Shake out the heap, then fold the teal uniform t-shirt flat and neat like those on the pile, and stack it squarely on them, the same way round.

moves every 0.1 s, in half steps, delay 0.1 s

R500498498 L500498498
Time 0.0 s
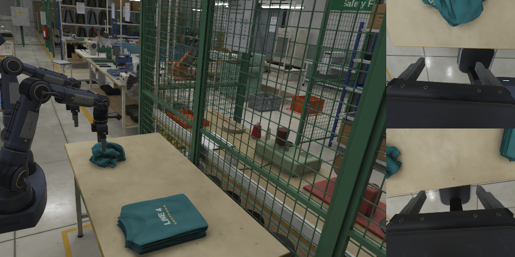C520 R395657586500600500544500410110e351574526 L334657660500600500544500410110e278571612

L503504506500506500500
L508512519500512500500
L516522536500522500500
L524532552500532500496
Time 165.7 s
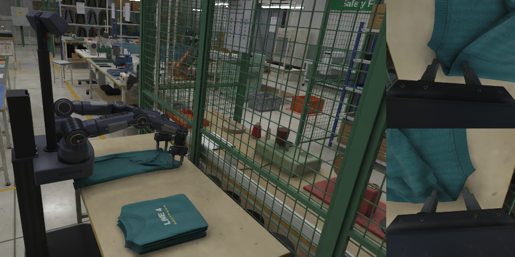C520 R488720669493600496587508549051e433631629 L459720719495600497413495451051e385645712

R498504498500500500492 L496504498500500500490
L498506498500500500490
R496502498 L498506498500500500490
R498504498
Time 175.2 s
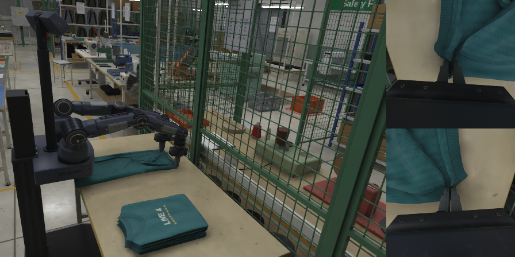C520 R488721669493600497587508549002e433629628 L459720719495600497413494451008e384645713

R485468492502500496500 L483470492502500498500
R485466492502500496500 L483468492504500496495
R487466491503498494500 L485468494
R487468491 L487470493502500496500
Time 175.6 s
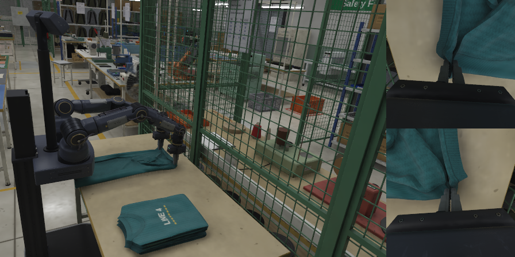C520 R485715667497600498587504550002e431616627 L456714718498600499413498450007e380638720

R489472491502500496500 L489472493
R491478495 L491478493502500498500
R493484495 L491486495
R496492496 L494492499
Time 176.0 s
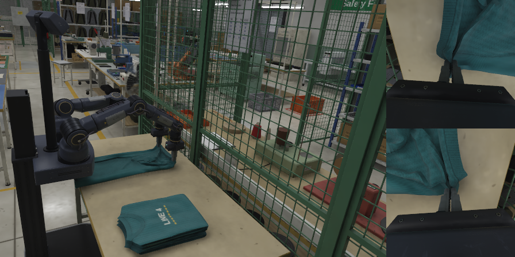C520 R483709666499600499587501550002e429610625 L454709716500600501413500450004e377634723

hold
hold
hold
R487492491502500498500 L489490491
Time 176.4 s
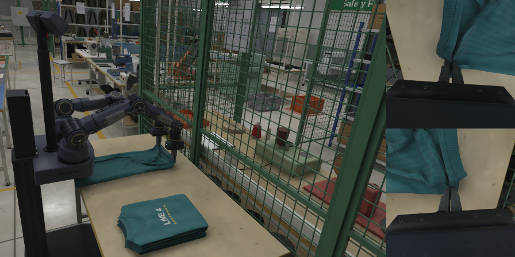C520 R483709666499600499587501550002e429609625 L454709716500600500413500450004e377634723

R474482485 L476482485
R461470478 L463472478e473480525
R453464473 L455466471498500500500
R450462469 L451462471
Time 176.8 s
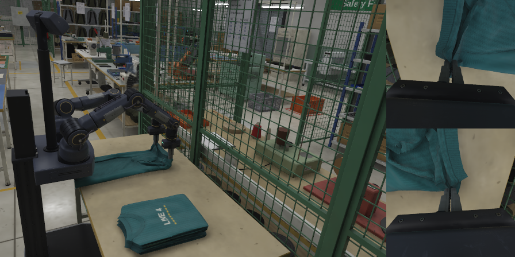C520 R475703661500600500587500550002e425598622 L446703712500600500413500450004e371628729

R450462469500500500500 L451460471
R450460469 L452460469
R450458469 L450458469e470472517
R453458471 L453458471
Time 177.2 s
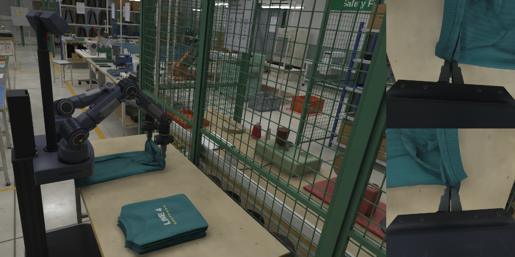C520 R465695655501600500587499550002e419585616 L436695706500600500413500450004e364620733

R453456471 L453456471
R453456471 L453456471
R453456471 L451454471
R453456471e461458472 L453456473
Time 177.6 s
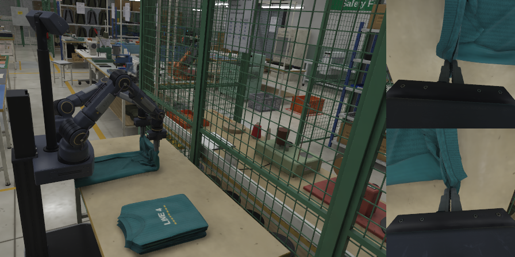C520 R454685649501600500587499550002e411574609 L426685700500600500413500450004e357611736

R453456471 L453456471
R453456471 L453456471e474472503
R455456471 L455456473e472474503
R455456473 L457456473e472470501
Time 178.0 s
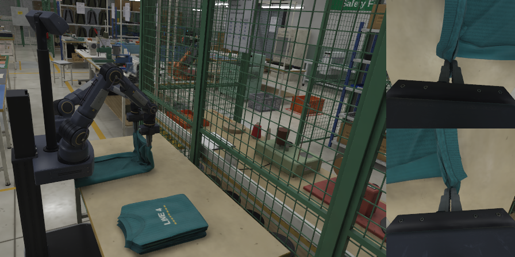C520 R444676643501600500587499550002e401565601 L415676694500600500413500450004e351604736

R453456473 L455456473e472468499
R455456473 L455456473e472468497
R455454471 L455456473e471468495
R453454471 L455454473e471468493
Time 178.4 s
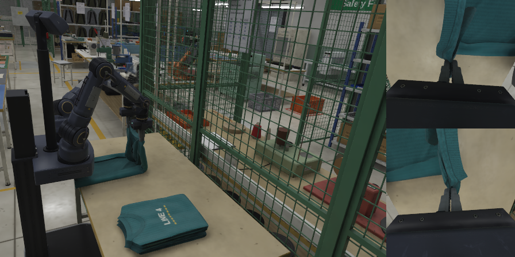C520 R434666637501600500587499550002e393559591 L406666688500600500413500450004e344596735

R455456473 L457454473e471470493
R459458474 L459460476e473474493
R463462478 L463464478e477476492
R470470481 L472470481e481480494
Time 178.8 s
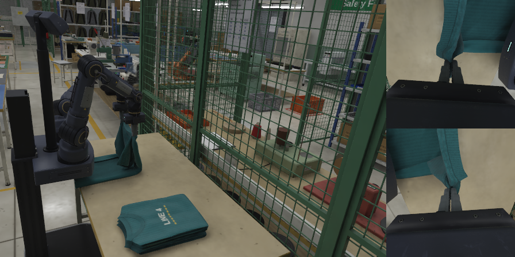C520 R425657632501600500587499550002e385556579 L397657683500600500413500450004e338590734

R478480486 L481480488e487488495
R489490493 L489490493e494494499
Le498498500
hold
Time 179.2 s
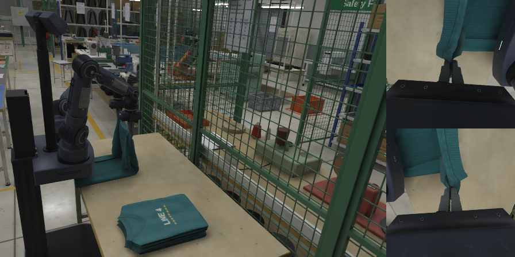C520 R422654631500600500587500550002e383556575 L394654682500600500413500450004e336588733

hold
hold
hold
L498498500
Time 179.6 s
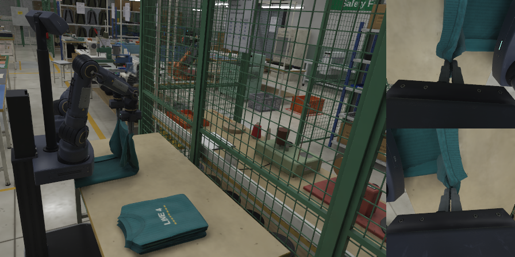C520 R422654631500600500587500550002e384556575 L394654682500600500413500450004e336588733

R500498500 L500498500
R502498502 L502498500 B499500500
R502498502 L502498502 B497500500
R504498502 L502498502 B496500500
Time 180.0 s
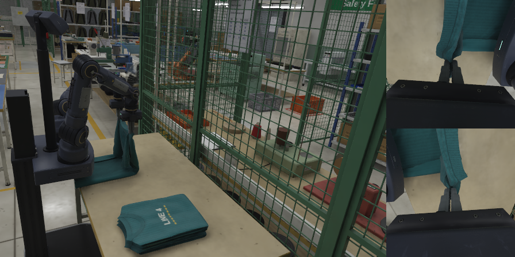C520 R423654631500600500587500550002e383556575 L395654682500600500413500450004e336588733

R504498502 L504498504 B496500500
R509500505 L509500505 B495500500
R511500507 L511500505 B494500500
R511498505 L511498505 B493500500
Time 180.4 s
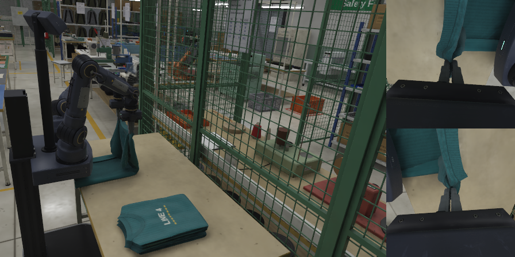C520 R423654631500600500587500550002e382556576 L395654682500600500413500450004e335589732

R513498507 L513498507 B491500500
R513498507 L513498509 B491500500
R515498508 L515498508 B490500500
R517498510 L517500510 B490500500
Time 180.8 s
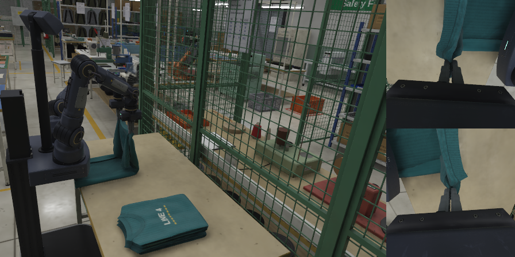C520 R423654631500600500587500550002e380557577 L395654682500600500413500450004e333590730

R517500510 L517498510 B489500500
R519498512 L519498512e513512505 B488500499
R519498512 L519498512e515514504 B487500499
R521498512 L521498512 B486500500
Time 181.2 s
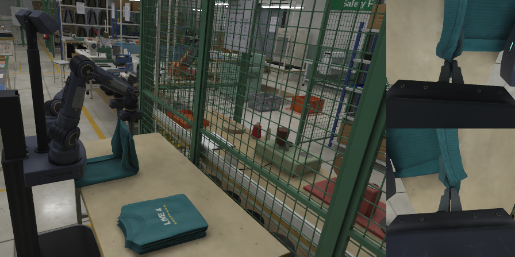C520 R423654631500600500587500550002e378557578 L395654682500600500413500450004e331592728

R523500511 L523498511 B486500500
R524500513 L524500513 B486500500
R524498515 L524500515 B485500500
R524498513 L524498515 B485500500
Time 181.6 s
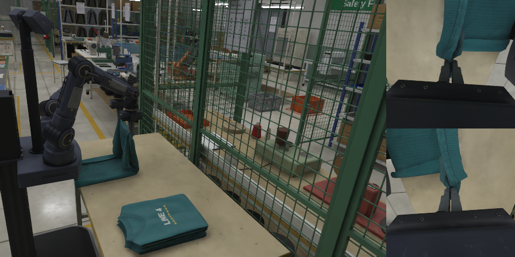C520 R423654631500600500587500550002e376559580 L395655682500600500413499450004e329593724

R526498513 L524498513 B484500500
R526498515 L526498513 B484500500
R526500515 L526498515 B484500499
R528500515 L528498517e520516500 B483500499
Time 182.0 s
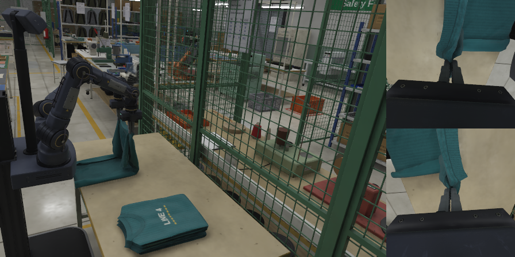C520 R423654631500600500587500550002e373561581 L395654682500600500413500450004e327595720

R528498515 L528498515e520518500 B483500500
R528498515502500498500 L526498515 B483500500
R528498517 L526500515 B483500500
R528498517 L528500517 B483500500
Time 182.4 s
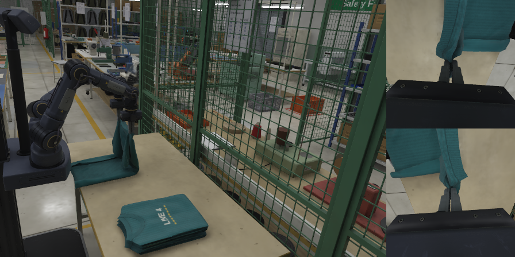C520 R423654631501600500587499550002e370563581 L395654682500600500413499450004e324598715

R526498515 L528498517 B484500500
R528500515 L528498517 B483500500
R528498515 L526498515 B483500500
R526498515 L526498515 B484500499
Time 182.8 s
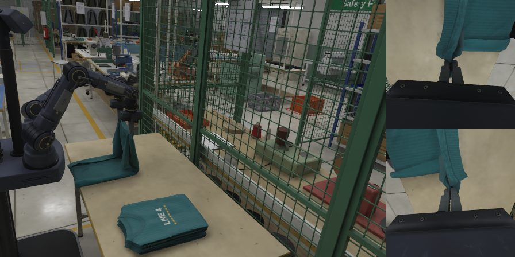C520 R423654631501600500587499550002e368566582 L395654682500600500413500450004e322600710

R526498515 L526498515 B484500499
R526500515e515518527 L526498515 B484500500
R526498515 L524498513 B484500500
R524498513 L524498513e521516492 B485500500
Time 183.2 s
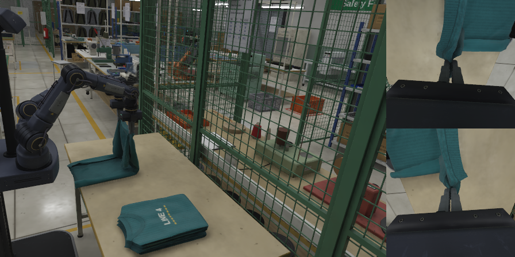C520 R423654631501600500587499550002e365570583 L395654682500600500413499451004e320601704

R524500513 L524498513e521516492 B485500500
R524498513 L524498513e519514490 B486500500
R521498512 L521500512 B487500500
R521498512 L519500512 B487500500
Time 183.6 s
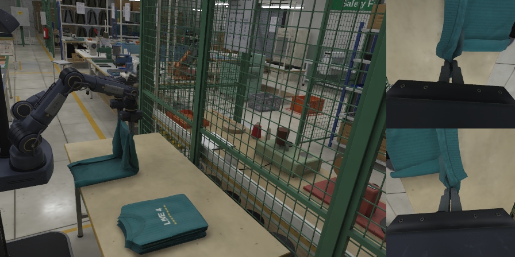C520 R423654631501600500587499550002e363574584 L395654682500600500413500450004e319604699

R519498510 L519498510 B488500500
R517498508 L517496510 B489500499
R517498510 L517498510 B489500499
R515500510 L515500508 B490500500
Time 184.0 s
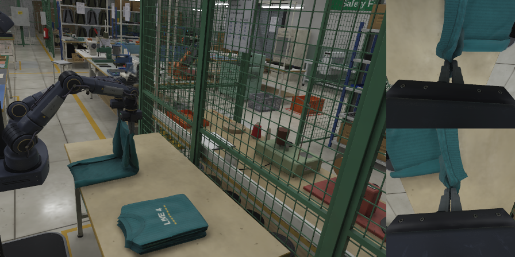C520 R423654630501600500587499549002e362577584 L396654681500600500413500451004e319606693

R513498509 L513498509 B490500500
R513498507 L513498509 B491500500
R511498505 L511498505 B492500500
R511498505500500500500 L509498505 B494500500
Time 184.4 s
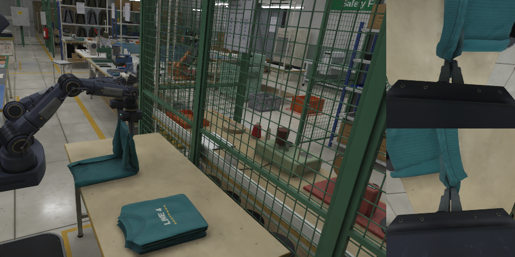C520 R423654630501600501587499549002e361580584 L395654681500600500413500451004e318607689

R509500505 L507500505 B495500500
R507500505 L506500503 B495500500
R504498502 L504498504 B496500500
R502496500 L500496502 B497500500
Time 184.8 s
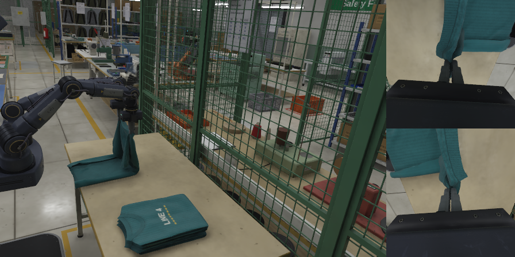C520 R423654630501600500587499549002e360583584 L395654681500600500413500451004e318607686

L500498502
hold
L500498498
hold
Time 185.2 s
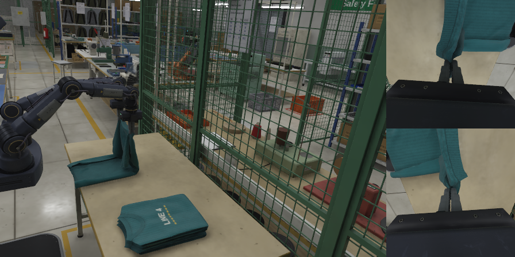C520 R423654630501600500587499549002e360583584 L396654682500600500413500451004e318608685

R498498498
hold
hold
hold
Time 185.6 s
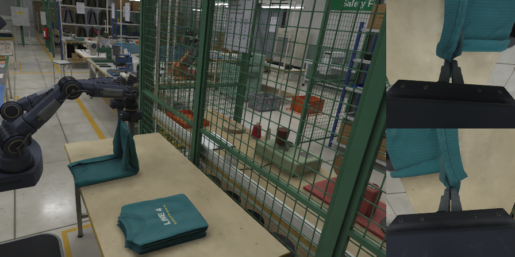C520 R423654630501600500587499549002e360583584 L396654682500600500413500451004e318608685

hold
hold
hold
hold
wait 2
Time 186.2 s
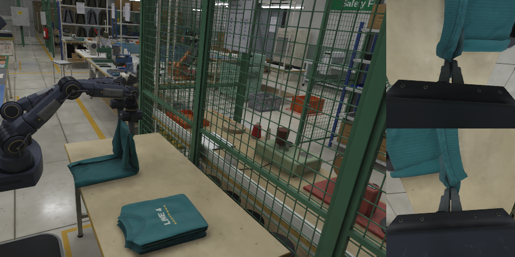C520 R423654630501600500587499549002e360583584 L396654682500600500413500451004e318608685

hold
hold
hold
R490506497502500496500 L488506497502500498500
R479514496503500494500 L477516496505500493500
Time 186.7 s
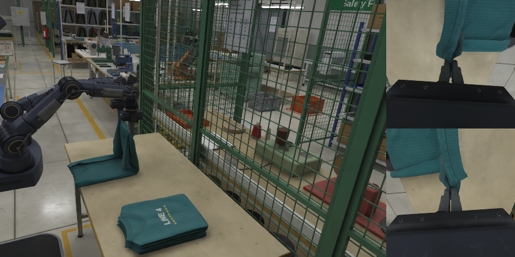C520 R423654630501600500587499549002e359582583 L396655681500600500413500451004e317607687

R469522495507500489500 L464522498507500487500
R463530492508500485500 L455528497506500485500
R459534491508500485500 L453532493508500485500
R461532490508500485500 L455534491508500485500
